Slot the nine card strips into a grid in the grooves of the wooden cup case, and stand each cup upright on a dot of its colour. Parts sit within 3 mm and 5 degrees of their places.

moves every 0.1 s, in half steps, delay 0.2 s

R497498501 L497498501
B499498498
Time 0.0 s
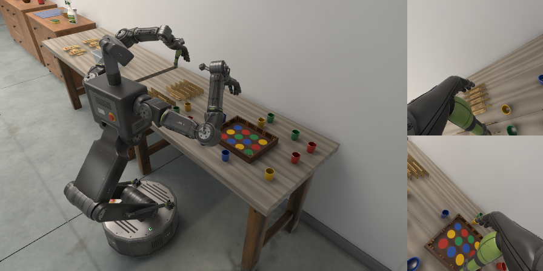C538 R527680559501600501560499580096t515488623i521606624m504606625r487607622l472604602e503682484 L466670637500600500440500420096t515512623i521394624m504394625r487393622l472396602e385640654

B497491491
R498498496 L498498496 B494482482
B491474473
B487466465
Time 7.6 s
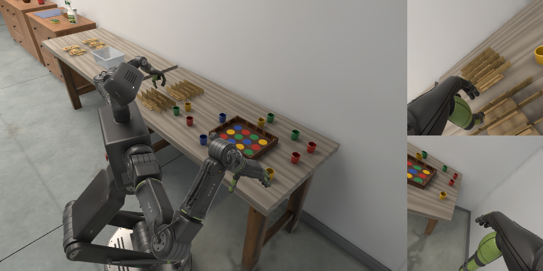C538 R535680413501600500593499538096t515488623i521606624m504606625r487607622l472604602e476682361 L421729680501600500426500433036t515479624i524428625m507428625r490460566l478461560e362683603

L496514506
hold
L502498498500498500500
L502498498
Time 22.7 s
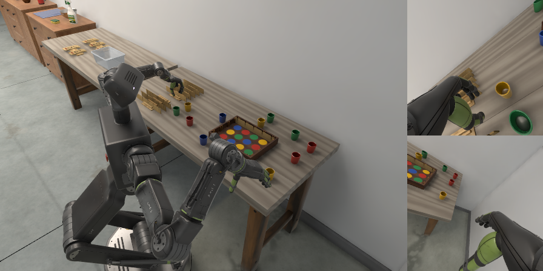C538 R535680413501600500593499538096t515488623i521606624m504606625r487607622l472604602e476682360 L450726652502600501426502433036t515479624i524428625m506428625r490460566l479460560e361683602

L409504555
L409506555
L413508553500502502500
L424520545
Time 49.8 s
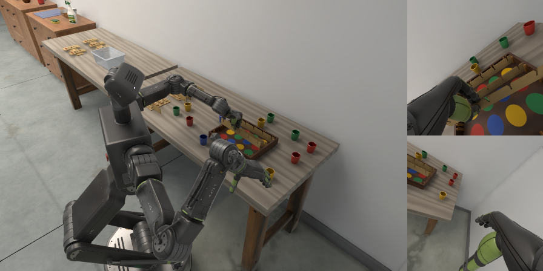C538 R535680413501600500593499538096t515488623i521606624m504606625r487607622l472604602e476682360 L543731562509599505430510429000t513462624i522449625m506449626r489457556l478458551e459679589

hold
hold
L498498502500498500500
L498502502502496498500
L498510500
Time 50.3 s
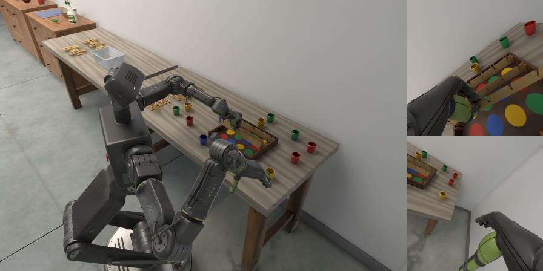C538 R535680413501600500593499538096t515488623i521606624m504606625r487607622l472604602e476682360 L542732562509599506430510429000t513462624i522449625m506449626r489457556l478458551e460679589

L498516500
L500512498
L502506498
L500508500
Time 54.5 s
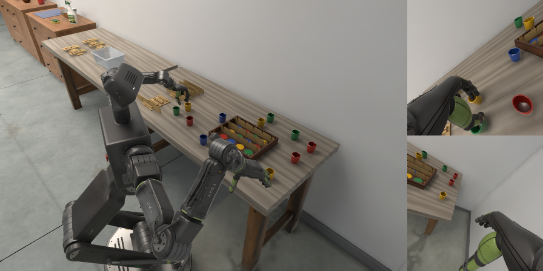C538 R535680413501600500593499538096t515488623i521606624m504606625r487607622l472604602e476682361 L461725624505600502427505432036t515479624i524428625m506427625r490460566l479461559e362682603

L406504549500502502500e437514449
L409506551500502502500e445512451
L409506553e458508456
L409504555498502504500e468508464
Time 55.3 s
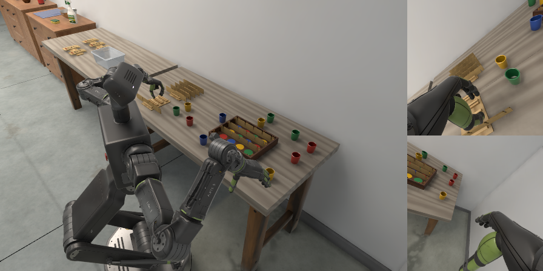C538 R535680413501600500593499538096t515488623i521606624m504606625r487607622l472604602e476682360 L420727647502600500426501433036t515479624i524428625m506427625r490460566l479461559e341686584

L427518551e498512496
L444530539e500514498
L470532522
L490528508
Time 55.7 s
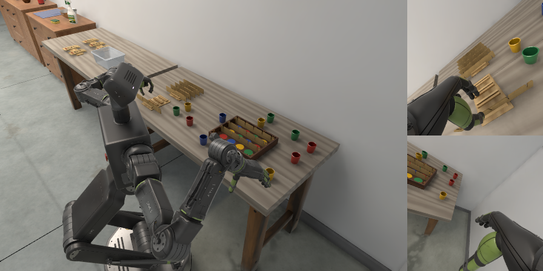C538 R535680413501600500593499538096t515488623i521606624m504606625r487607622l472604602e476682360 L402730659501600500426500433036t515479624i524428625m506427625r490460566l479461559e340688583

L500514500
hold
hold
hold
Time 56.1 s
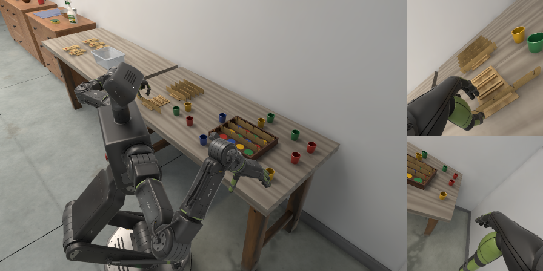C538 R535680413501600500593499538096t515488623i521606624m504606625r487607622l472604602e476682361 L399735661500600500426500433036t515479624i524428625m506427625r490460566l479461559e340689583

L504500500
L506500500
L508500500
hold
hold
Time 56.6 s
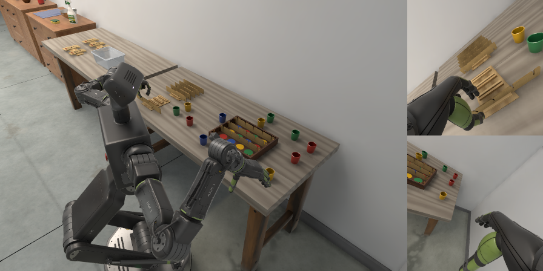C538 R535680413501600500593499538096t515488623i521606624m504606625r487607622l472604602e476682360 L399735661500600500426500433036t515479624i524428625m506427625r490460566l479461559e340689583

Lt500499500i500501500
L500506498t500495500i500505500m500504500
L500514494
L500524494t500496500i500505500m500504500
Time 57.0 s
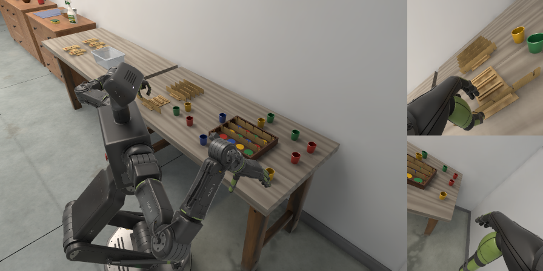C538 R535680413501600500593499538096t515488623i521606624m504606625r487607622l472604602e476682360 L400736660500600500426500433034t515478624i524429625m506428625r490460566l479461559e340689583

L500530496500498500500t500496500i500505500m500504500
L500526500i500505500m500504500
L502518500t500496500i500505500m500504500
L502508500t500496500i500505500m500504500
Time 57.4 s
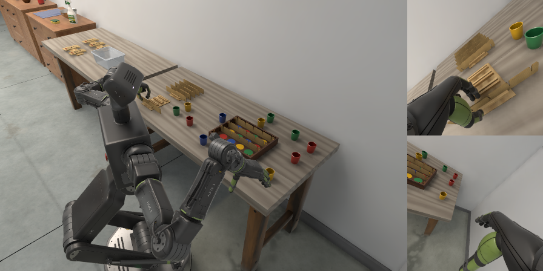C538 R535680413501600500593499538096t515488623i521606624m504606625r487607622l472604602e476682360 L399742660500600500426500433023t515472624i524436625m506434625r490460566l479461559e339690582

L502502500t500496500i500505500m500504500
Lt500496500i500506500m500504500
Lt500496500i500506500m500504500
Lt500496500i500506500m500504500
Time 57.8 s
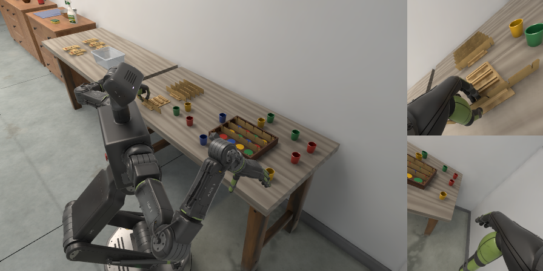C538 R535680413501600500593499538096t515488623i521606624m504606625r487607622l472604602e476682360 L399743660500600500426500433013t515468624i524442626m506439625r490460566l479461559e339690582

Lt500496500i500501499m500504500
Lt500496500m500504500
Lt500496500m500504500
Lt500496500m500505500
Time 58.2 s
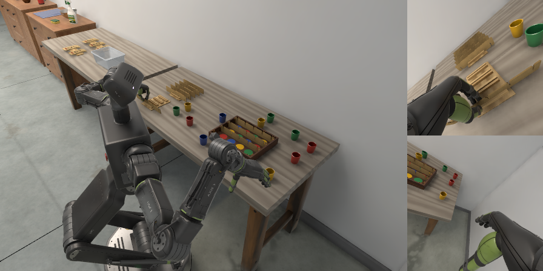C538 R535680413501600500593499538096t515488623i521606624m504606625r487607622l472604602e476682360 L399743660500600500426500433004t515463624i524444625m506443625r490460566l479461559e339690582

Lt500496500i499500500m500499500
Lt500498500m500501499
Lt500494498i499503499m499504498r500500499
Lt501488495i499506498m499508496r500500497l501499498
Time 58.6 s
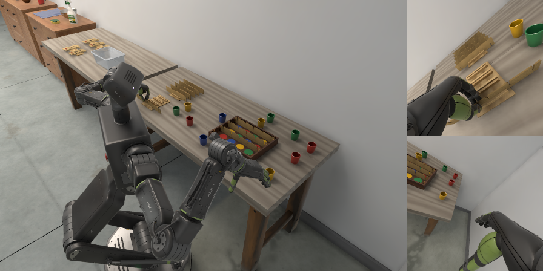C538 R535680413501600500593499538096t515488623i521606624m504606625r487607622l472604602e476682360 L399743660500600500426500433001t515460625i523444625m506444626r490460566l479461559e339690582

Lt502485494i499508497m499510496
Lr500500497l501499497
Li499508497r500500497
Ll500500498
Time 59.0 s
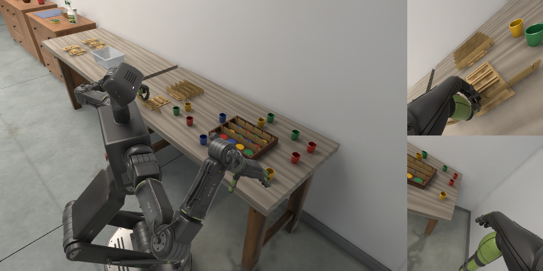C538 R535680413501600500593499538096t515488623i521606624m504606625r487607622l472604602e476682360 L399743660500600500426500433000t515459624i524445625m506445625r490460563l479460557e339690582

Lt501485494i498507498r500500497l500500498
Ll500500498
hold
L502492500r500499497l500499498
L502484500
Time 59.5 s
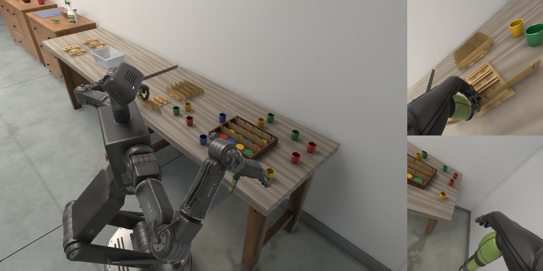C538 R535680413501600500593499538096t515488623i521606624m504606625r487607622l472604602e476682360 L399743660500600500426500433000t515459624i523445625m506446625r490460559l479460554e339690582

L502472498
L502462500i499507497r500499499l500499499
L500450500
L502444500e502494504
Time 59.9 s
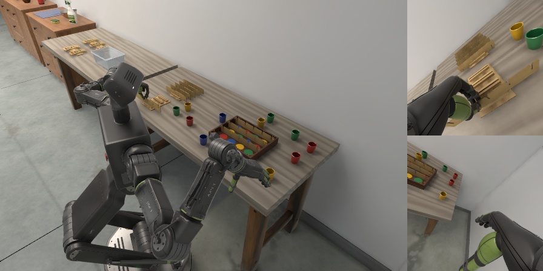C538 R535680413501600500593499538096t515488623i521606624m504606625r487607622l472604602e476682361 L399738660500600500426500433000t515459624i523445625m506446625r490459557l478459552e339689582

L504454500r500499499
L504472500
L502486500
hold
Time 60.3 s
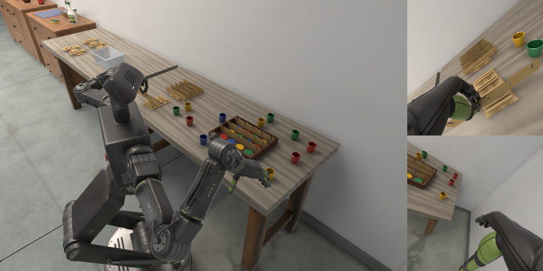C538 R535680413501600500593499538096t515488623i521606624m504606625r487607622l472604602e476682360 L399728660500600500426500432000t515459624i524445625m506446625r490458556l478458551e339687582

hold
hold
L512498494
L526498486
L544496474502500500500
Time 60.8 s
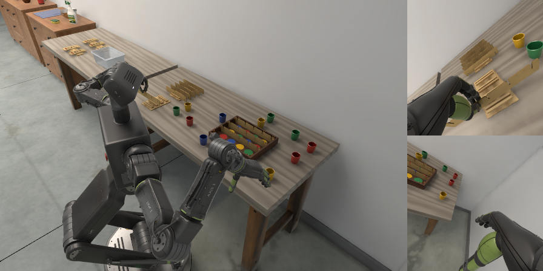C538 R535680413501600500593499538096t515488623i521606624m504606625r487607622l472604602e476682360 L399728659500600500426500433000t515459624i524445625m506446625r490458556l478458551e339687582

L562494463
L578490453
L587490447e514496518
L589492445
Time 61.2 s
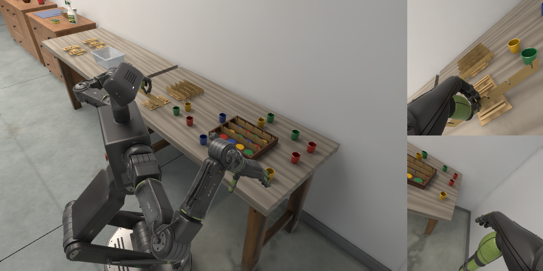C538 R535680413501600500593499538096t515488623i521606624m504606625r487607622l472604602e476682360 L410727653500600501426501433000t515459624i524445625m506446625r490458556l478458551e340685583

L591492447
L591492447
L593490447502502500500
L591492449e550498545
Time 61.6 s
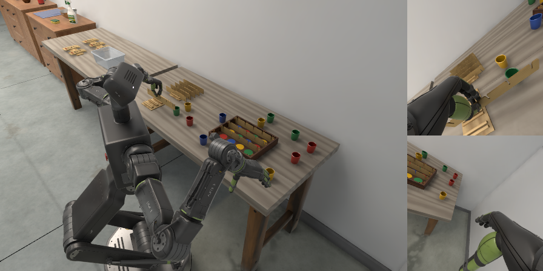C538 R535680413501600500593499538096t515488623i521606624m504606625r487607622l472604602e476682360 L429725641500600501426501433000t515459624i524445625m506446625r490458556l478458551e345683590

L591494449
L594492451
L594494451
L594496451
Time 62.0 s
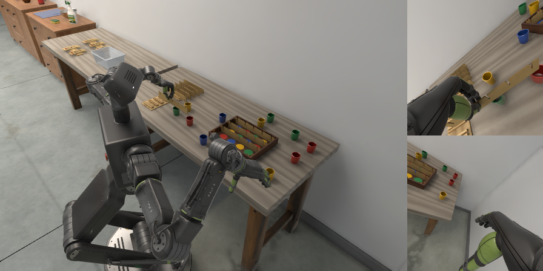C538 R535680413501600500593499538096t515488623i521606624m504606625r487607622l472604602e476682360 L449724629500600502425501433000t515458624i524445625m506446625r490458556l478458551e358682600

L594496451502500500500
L589496447
L585498439
L579500433502500498500
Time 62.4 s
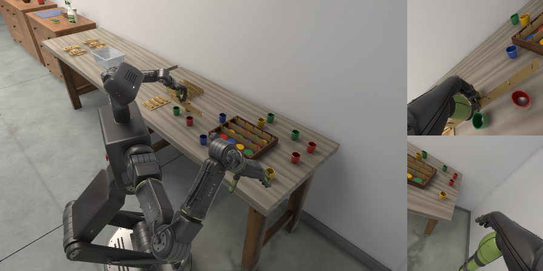C538 R535680413501600500593499538096t515488623i521606624m504606625r487607622l472604602e476682360 L470723618500600503425502433000t515458624i524445625m506446625r490458556l478458551e377679610

L575500429
L571500425e600488509
L569502421
L567502421
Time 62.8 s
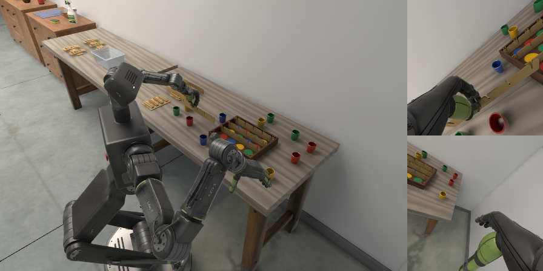C538 R535680413501600500593499538096t515488623i521606624m504606625r487607622l472604602e476682360 L487723603501600503425503433000t515458624i524445625m506446625r490458556l478458551e399678614

L565504419500502500500
L567502421
L567504421502500498500
L567504421e604494463
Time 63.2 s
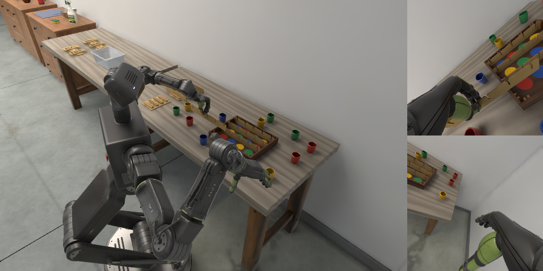C538 R535680413501600500593499538096t515488623i521606624m504606625r487607622l472604602e476682361 L502724585501600504425503434000t515458624i524445625m506446625r490458556l478458551e423677611

L567504421t501486495i498508497r499499500l500500499e598492457
L567502423
L565504423500502500500
L557504431
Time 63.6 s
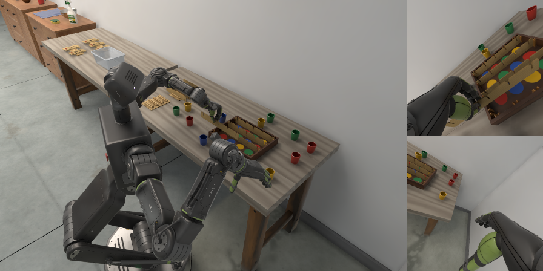C538 R535680413501600500593499538096t515488623i521606624m504606625r487607622l472604602e476682361 L517725567501600504425504434000t515459624i523446625m506446625r490457556l478458551e445676601

L547506442502500498500
L530510464
L512516484
L502510498
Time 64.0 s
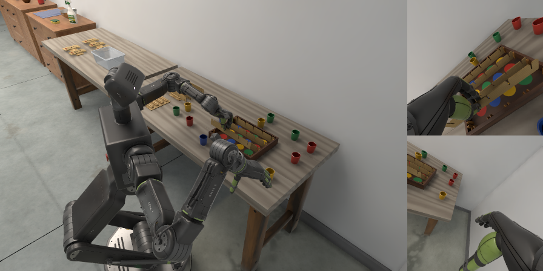C538 R536680413501600500593499538096t515488623i521606624m504606625r487607622l472604602e476682361 L530727552501600505425505434000t515459624i523446625m506446625r489457556l478458551e458678591

L498502502
Le498492502
hold
hold
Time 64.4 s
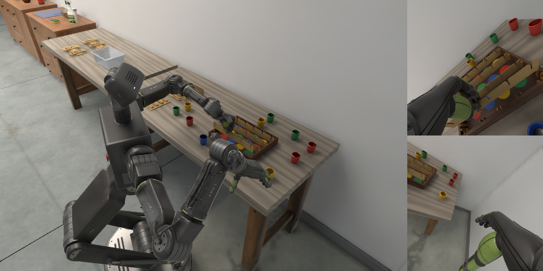C538 R535680413501600500593499538096t515488623i521606624m504606625r487607622l472604602e476682361 L531729552502600505425505434000t515459624i523446625m506446625r489457556l478458551e459678590

hold
hold
L496498502
L494496502
L494496502
